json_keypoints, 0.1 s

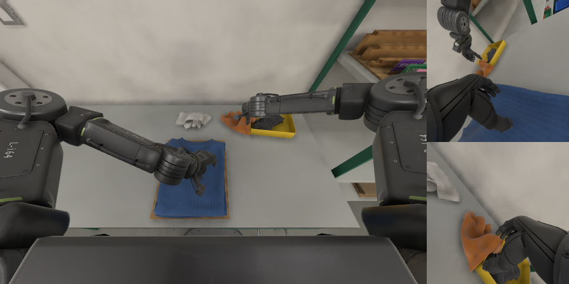R 614 -157 286, 12 -12 -99, 99 9 11, 55, tips 13 5 105, 18 73 105, 3 73 105, -10 73 102, -24 75 92. L 340 22 294, 0 0 -100, -77 64 0, 55, tips 13 -6 105, 18 -73 106, 3 -73 105, -11 -74 102, -23 -75 92. Base. Head 0 54. Camera 127 -1 771, 58 0 -82, 0 -100 0
{"right": {"points": [599.5, -142.6, 404.4, 577.1, -160.1, 282.0, 651.3, -153.5, 290.4], "thumb": [12.8, 5.4, 104.7], "index": [17.5, 73.0, 105.1], "middle": [3.0, 73.0, 105.2], "ring": [-10.1, 73.1, 102.1], "little": [-23.6, 75.1, 91.7]}, "left": {"points": [339.6, 21.8, 413.5, 310.9, 45.9, 293.6, 368.3, -1.6, 293.5], "thumb": [12.7, -5.8, 104.6], "index": [18.0, -72.9, 105.6], "middle": [3.4, -72.9, 105.4], "ring": [-10.9, -73.8, 102.5], "little": [-23.3, -75.2, 91.7]}, "base": [0.0, 0.0, 0.000], "head": [-0.002, 0.951]}

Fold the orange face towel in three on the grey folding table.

{"right": {"points": [607.4, -140.9, 382.4, 582.5, -168.0, 262.2, 655.6, -150.7, 266.7], "thumb": [12.8, 5.2, 104.7], "index": [17.5, 73.2, 105.1], "middle": [3.0, 73.2, 105.2], "ring": [-10.1, 73.3, 102.1], "little": [-23.5, 75.1, 91.9]}, "left": {"points": [339.7, 22.2, 413.7, 310.9, 46.4, 293.8, 368.5, -1.3, 293.7], "thumb": [12.8, -5.0, 104.5], "index": [17.9, -73.1, 105.6], "middle": [3.4, -73.1, 105.4], "ring": [-10.9, -74.0, 102.5], "little": [-23.0, -74.8, 92.1]}, "base": [-0.2, -0.2, 0.000]}
